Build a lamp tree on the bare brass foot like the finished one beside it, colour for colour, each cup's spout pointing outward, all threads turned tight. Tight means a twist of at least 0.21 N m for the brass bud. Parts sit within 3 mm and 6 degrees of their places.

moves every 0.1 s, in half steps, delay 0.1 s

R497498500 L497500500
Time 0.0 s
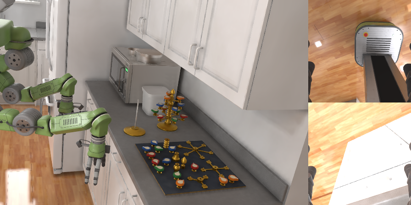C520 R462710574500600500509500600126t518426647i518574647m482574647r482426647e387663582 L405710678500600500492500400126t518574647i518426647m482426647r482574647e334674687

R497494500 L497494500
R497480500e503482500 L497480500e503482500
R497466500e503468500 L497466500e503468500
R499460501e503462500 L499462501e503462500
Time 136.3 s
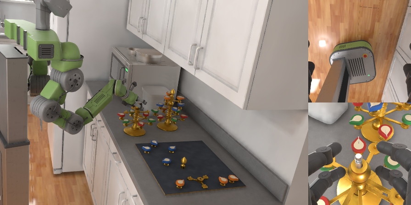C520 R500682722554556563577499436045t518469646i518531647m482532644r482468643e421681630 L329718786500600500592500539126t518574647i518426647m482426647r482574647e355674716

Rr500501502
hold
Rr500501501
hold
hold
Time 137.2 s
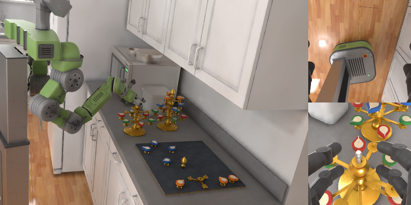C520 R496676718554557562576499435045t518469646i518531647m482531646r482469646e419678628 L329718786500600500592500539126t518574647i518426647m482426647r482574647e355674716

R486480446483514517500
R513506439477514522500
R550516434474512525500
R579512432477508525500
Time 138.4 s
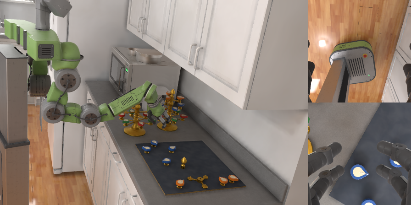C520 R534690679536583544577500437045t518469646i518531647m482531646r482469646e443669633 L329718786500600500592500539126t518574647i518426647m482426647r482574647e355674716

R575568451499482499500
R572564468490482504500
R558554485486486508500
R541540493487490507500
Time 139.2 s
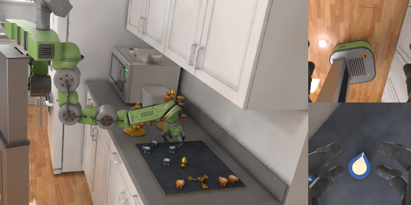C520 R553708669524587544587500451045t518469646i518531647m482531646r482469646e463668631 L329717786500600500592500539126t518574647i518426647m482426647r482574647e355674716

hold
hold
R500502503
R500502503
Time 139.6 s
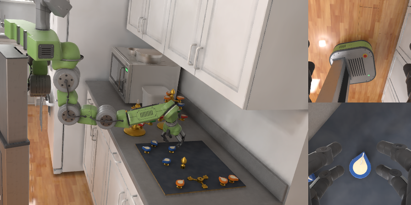C520 R553708669524587543587500451045t518469646i518531647m482531646r482469646e463668631 L329718786500600500592500539126t518574647i518426647m482426647r482574647e355674716

hold
hold
R499512499
R499526499
R497534497
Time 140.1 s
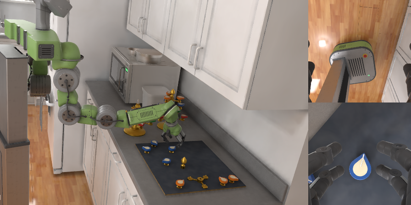C520 R553709670524587543587500451045t518469646i518531647m482531646r482469646e463669631 L329717786500600500592500539126t518574647i518426647m482426647r482574647e355674716

R499528499
R499518499
R497504500501500499500
hold
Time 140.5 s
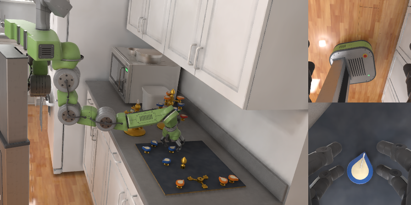C520 R553715670524587543587500451045t518469646i518531647m482531646r482469646e462671631 L329717786500600500592500539126t518574647i518426647m482426647r482574647e355674716

hold
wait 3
R497498497
hold
hold
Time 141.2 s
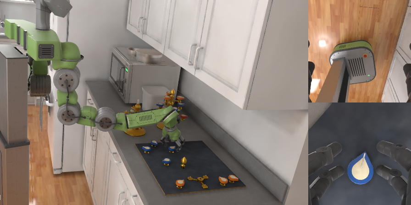C520 R553715669525586544587500451045t518469646i518531647m482531646r482469646e462671631 L329718786500600500592500539126t518574647i518426647m482426647r482574647e355674716

hold
R499498499m500491502r500509502
Rm500482495r500518495
Rm500482495r500518495
Rm500482494r500518494
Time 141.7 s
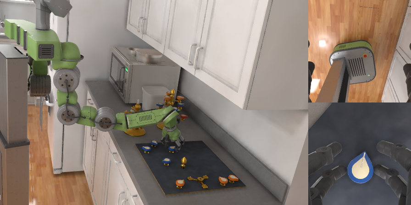C520 R553715669525586544587500451045t518469646i518531647m482525646r482476646e462671631 L329718786500600500592500539126t518574647i518426647m482426647r482574647e355674716

Rm500483494r500517494
hold
Rm500483494r500517494
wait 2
R496476504500502500500
R490454513500504500500
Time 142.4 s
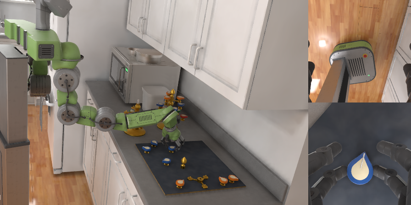C520 R553714670525586544587500450045t518469646i518531647m482524646r482476646e462671631 L329717786500600500592500539126t518574647i518426647m482426647r482574647e355674716

R477440534500508500500
R461436558500512500500
R450436577500514500500
R444440586500516500500
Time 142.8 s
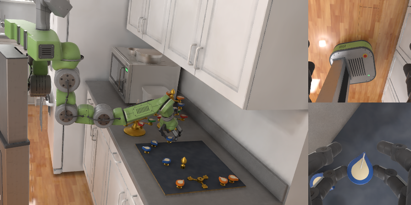C520 R546701680529586542583500444045t518469646i518531647m482524646r482476646e457668635 L329717786500600500592500539126t518574647i518426647m482426647r482574647e355674716

R441444591500518500500
R441448594500518500500
R442450593501518501500
R441450591501518501500
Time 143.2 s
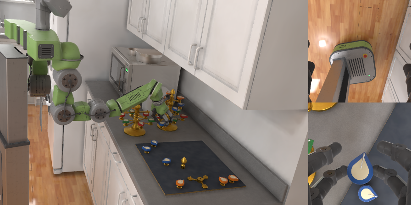C520 R536691698534586538576499435045t518469646i518531647m482524646r482476646e451665640 L329718786500600500592500539126t518574647i518426647m482426647r482574647e355674716

R441452591501520501500
R441452591500518500500
R445456587500516500500
R448462579501516501500
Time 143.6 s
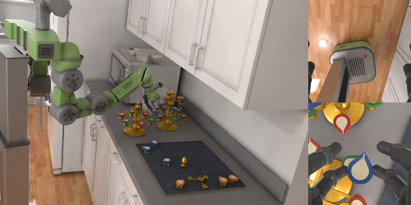C520 R524682717538586533566499425045t518469646i518531647m482524646r482476646e447660649 L329718786500600500592500539126t518574647i518426647m482426647r482574647e355674716

R460480559501512501500
R473494541501508501500
R486500520
R496500504501502499500
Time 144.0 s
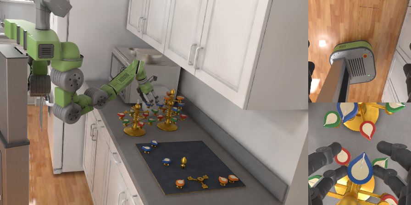C520 R517678729540587530559500420045t518469646i518531647m482524646r482476646e445656657 L329718786500600500592500539126t518574647i518426647m482426647r482574647e355674716

Re503510506
hold
hold
hold
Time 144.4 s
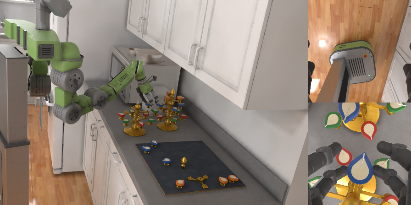C520 R517678729541586530559500419045t518469646i518531647m482524646r482476646e445656658 L329718786500600500592500539126t518574647i518426647m482426647r482574647e355674716

hold
R499498496
R500498494
hold
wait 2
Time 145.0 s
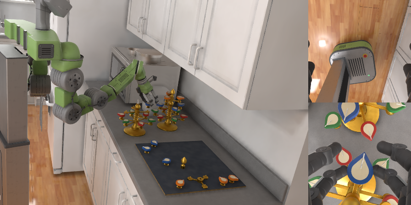C520 R517678729541586530559500419045t518469646i518531647m482524646r482476646e445657657 L329718786500600500592500539126t518574647i518426647m482426647r482574647e355674716

R500508497
R500518497501500499500
R500524497
R499522496
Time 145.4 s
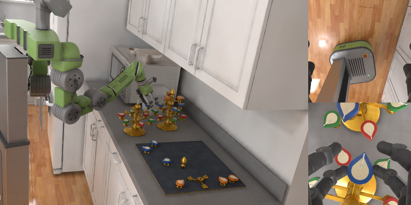C520 R517682729541586530559500419045t518469646i518531647m482524646r482476646e445658657 L329718786500600500592500539126t518574647i518426647m482426647r482574647e355674716

R499520496
R500516497
R500510497
hold
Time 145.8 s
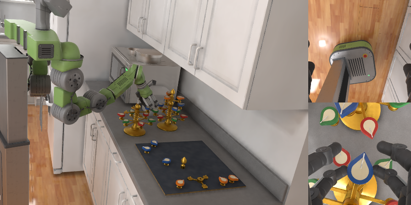C520 R517685729541586530559500419045t518469646i518531647m482524646r482476646e444660656 L329718786500600500592500539126t518574647i518426647m482426647r482574647e355674716

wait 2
Rm500512500r500488500
hold
Rm500513500r500487500
Rm500507500
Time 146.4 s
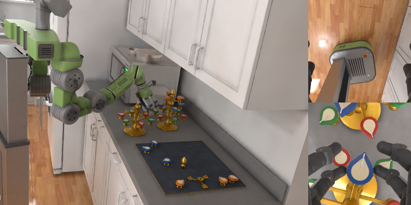C520 R517685729541586530559500419045t518469646i518531647m482533646r482468646e444660656 L329718786500600500592500539126t518574647i518426647m482426647r482574647e355674716

Rm500500501r500499501
Rm500497501r500503501
Rm500496501
hold
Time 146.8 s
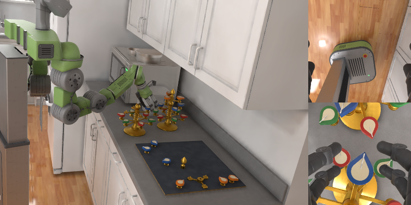C520 R517685729541586530559500419045t518469646i518531647m482535646r482464646e444660656 L329718786500600500592500539126t518574647i518426647m482426647r482574647e355674716

hold
R499474496m500498500r500503500
R500452492500496500500m500498500r500502500
R506448469500482500500
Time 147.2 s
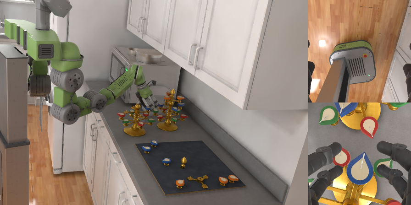C520 R517682729541586531559500420045t518469646i518531647m482532647r482468647e445658656 L329718786500600500592500539126t518574647i518426647m482426647r482574647e355674716

R513464439500466500500
R521494410500448500500
R525522391500434500500
R525542383499430501500
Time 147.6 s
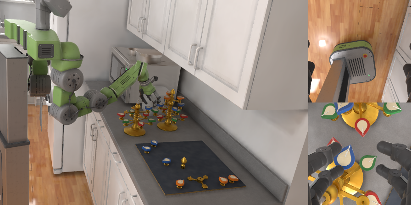C520 R520678716531586541580500440045t518469646i518531647m482531647r482468647e447659646 L329718786500600500592500539126t518574647i518426647m482426647r482574647e355674716

R527552384499430501500
R525564391499432501500
R524574401499436501500
R519580417500446500500
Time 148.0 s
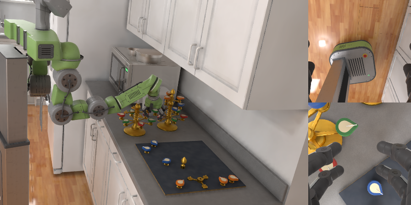C520 R524689693508586550599500485045t518469646i518531647m482531647r482468647e453662636 L329718786500600500592500539126t518574647i518426647m482426647r482574647e355674716

R513582434499460499500
R508574459499476499500
R502556482499488499500
R497530494
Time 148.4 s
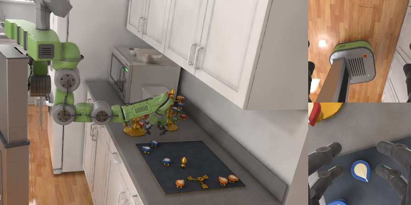C520 R527706681495586550599500511045t518469646i518531647m482531647r482468647e456666633 L329717786500600500592500539126t518574647i518426647m482426647r482574647e355674716

R497510497
Re511536503
hold
Re511534503
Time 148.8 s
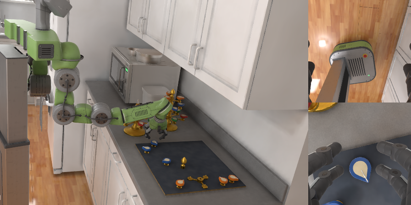C520 R527708681495586550599499512045t518469646i518531647m482531647r482468647e456667633 L329718786500600500592500539126t518574647i518426647m482426647r482574647e355674716

Re511534503
R499498501
hold
hold
Re511534503
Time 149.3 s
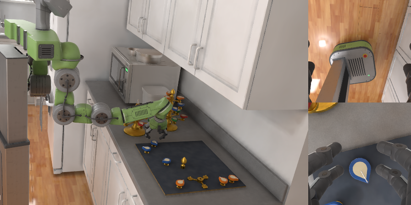C520 R527708681495586550599499512045t518469646i518531647m482531647r482468647e456667633 L329718786500600500592500539126t518574647i518426647m482426647r482574647e355674716

Re511534503
Re511534503
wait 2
R499514499500500503500
R499528499500498503500
R497534497
R499530496
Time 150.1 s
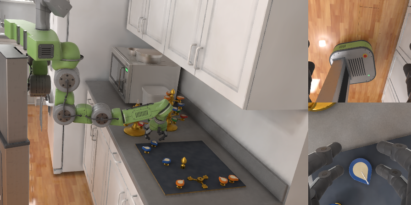C520 R527711681493586550599501512045t518469646i518531647m482531647r482468647e457668633 L329718786500600500592500539126t518574647i518426647m482426647r482574647e355674716

R499518499
hold
hold
hold
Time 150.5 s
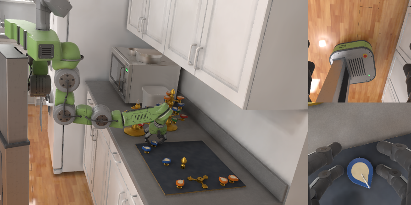C520 R527715681493586550599501513045t518469646i518531647m482531647r482468647e456670633 L329718786500600500592500539126t518574647i518426647m482426647r482574647e355674716

Rm500490501r500510501
Rm500482495r500518495
Rm500482495r500518495
Rm500482494r500518494
Rm500483494r500517494
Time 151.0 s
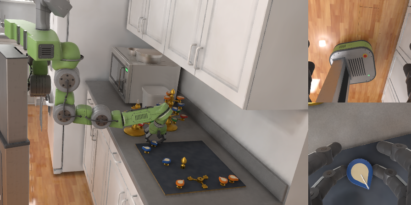C520 R527715681493586550599501513045t518469646i518531647m482524646r482476646e456670633 L329718786500600500592500539126t518574647i518426647m482426647r482574647e355674716

hold
Rm500483494r500517494
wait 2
R497478500
R491456506500502500500
R479436518500506500500
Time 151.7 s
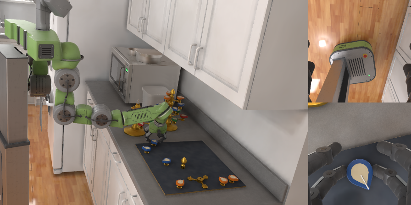C520 R527712682493586550599500512045t518469646i518531647m482524646r482476646e456669633 L329717786500600500592500539126t518574647i518426647m482426647r482574647e355674716

R467426532500510500500
R456418543500514500500
R449414553500514500500
R446416556500516500500
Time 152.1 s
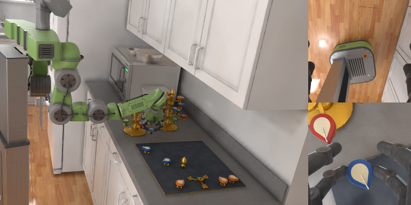C520 R518695691499587550600500503045t518469646i518531647m482524646r482476646e449663635 L329718786500600500592500539126t518574647i518426647m482426647r482574647e355674716

R447418555501516501500
R450426552501514501500
R454436545501512501500
R464456535500510500500
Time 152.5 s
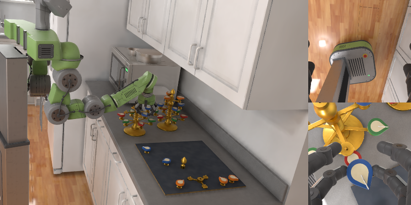C520 R508679702504587550600500492045t518469646i518531647m482524646r482476646e445660639 L329718786500600500592500539126t518574647i518426647m482426647r482574647e355674716

R474472525500508500500
R484486513
hold
R499500499501500501500
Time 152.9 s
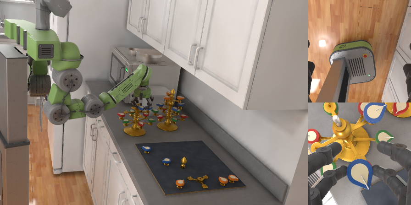C520 R504676706506587550599500488045t518469646i518531647m482524646r482476646e444661640 L329718786500600500592500539126t518574647i518426647m482426647r482574647e355674716

hold
hold
R500510506
R501520516500498503500
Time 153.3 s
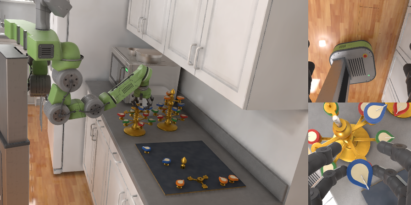C520 R505677706506586550599501488045t518469646i518531647m482524646r482476646e444661641 L329718786500600500592500539126t518574647i518426647m482426647r482574647e355674716

R503530517
R503532511
R500530503
R499522499
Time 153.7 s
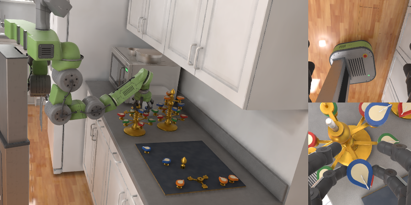C520 R505683709504587550599502489045t518469646i518531647m482524646r482476646e445663642 L329718786500600500592500539126t518574647i518426647m482426647r482574647e355674716

R497514497
hold
hold
hold
hold
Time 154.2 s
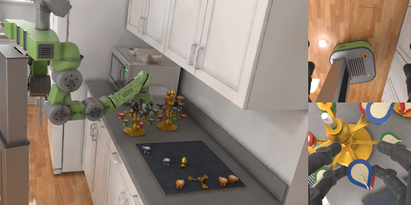C520 R505685709504587550599502489045t518469646i518531647m482524646r482476646e444665641 L329718786500600500592500539126t518574647i518426647m482426647r482574647e355674716

hold
R500500497
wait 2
Rm500512500r500488500e506520503
hold
Rm500513500r500487500
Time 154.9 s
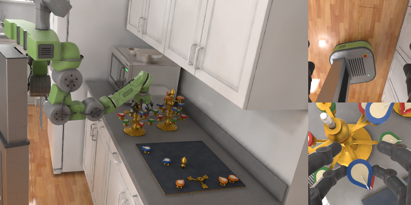C520 R505685709504587550599502489045t518469646i518531647m482525645r482475645e444665641 L329718786500600500592500539126t518574647i518426647m482426647r482574647e355674716

Rm500507500
Rm500500501r500500501
Rm500497501r500503501
Rr500504501
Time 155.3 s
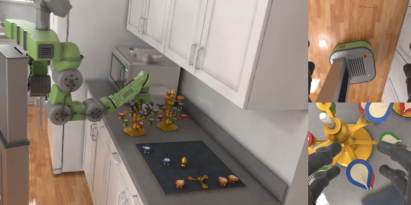C520 R505685709504587550599502489045t518469646i518531647m482536646r482464646e444666642 L329718786500600500592500539126t518574647i518426647m482426647r482574647e355674716

hold
hold
R500476494m500498500r500502500
R503456489501502499500r500502500
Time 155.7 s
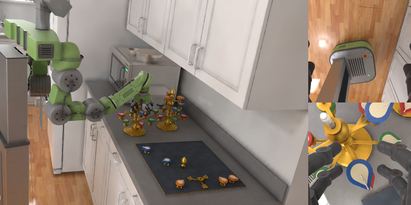C520 R505685709504587550599502489045t518469646i518531647m482533646r482467647e444666642 L329718786500600500592500539126t518574647i518426647m482426647r482574647e355674716

R516460465504506499500
R529484438506510500500
R542506411507514499500
R551520397509516497500
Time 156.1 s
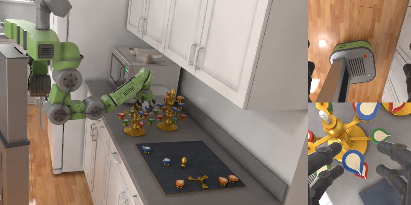C520 R510679701507585552599502484045t518469646i518531647m482532646r482469647e445664637 L329718786500600500592500539126t518574647i518426647m482426647r482574647e355674716

R553534392511518497500
R553540395511518497500
R553542395509518497500
R552542393507516496500
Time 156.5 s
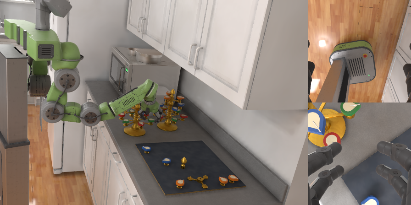C520 R520685681514581557596502473045t518469646i518531647m482532646r482469647e443668630 L329717786500600500592500539126t518574647i518426647m482426647r482574647e355674716

R552544393509518494500
R552544396509518494500
R551544394509518494500
R551542397509518494500
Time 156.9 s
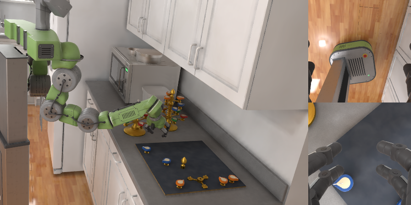C520 R531694660524577560592501462045t518469646i518531647m482531646r482469647e444672623 L329718786500600500592500539126t518574647i518426647m482426647r482574647e355674716

R548542403507518493500
R543540413506516494500
R532538432504512496500
R520534458503508497500
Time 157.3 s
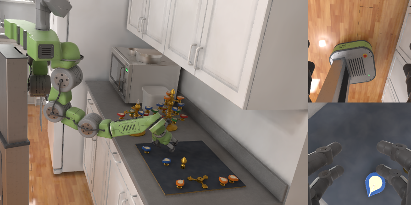C520 R542703639533572561587501451045t518469646i518531647m482531646r482469647e447676617 L329717786500600500592500539126t518574647i518426647m482426647r482574647e355674716

R509520480
hold
Re504542499
Re504542499
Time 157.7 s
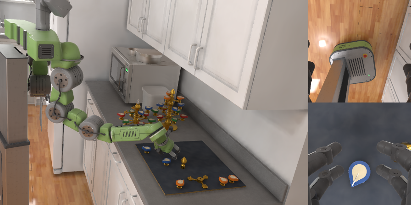C520 R545708633536571561586501448045t518469646i518531647m482531646r482469647e449677615 L329717786500600500592500539126t518574647i518426647m482426647r482574647e355674716

hold
R499500499
R499508499
R499520501500498497500
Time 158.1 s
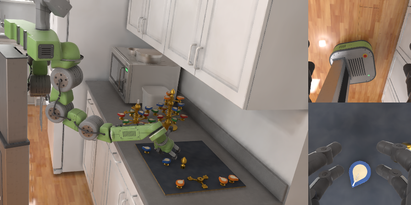C520 R545708634536571561586500448045t518469646i518531647m482531646r482469647e449677615 L329717786500600500592500539126t518574647i518426647m482426647r482574647e355674716

R497530503500496497500
R499532501
R499522499
hold
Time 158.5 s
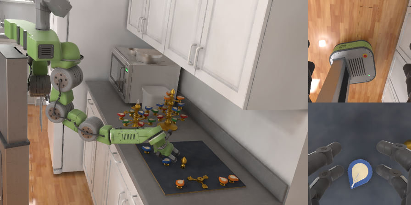C520 R545714634536570561586500450045t518469646i518531647m482531646r482469647e448679615 L329717786500600500592500539126t518574647i518426647m482426647r482574647e355674716

R499502499
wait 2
R497498500
Rm500491500r500509500
Rm500488500r500512500
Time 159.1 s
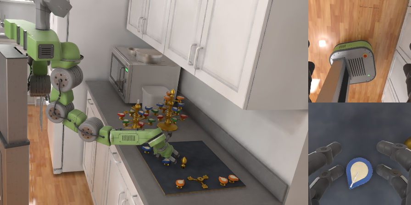C520 R545715634536570561586499450045t518469646i518531647m482531646r482469647e448679615 L329717786500600500592500539126t518574647i518426647m482426647r482574647e355674716

Rm500482495r500518495
Rm500482494r500518494
hold
Rm500483495r500517495
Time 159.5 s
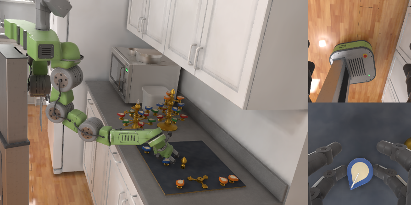C520 R545715634536570561586500450045t518469646i518531647m482524646r482476646e448679615 L329717786500600500592500539126t518574647i518426647m482426647r482574647e355674716

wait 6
R497498500
hold
hold
hold
R497474500
R496450504
R490436524500496500500
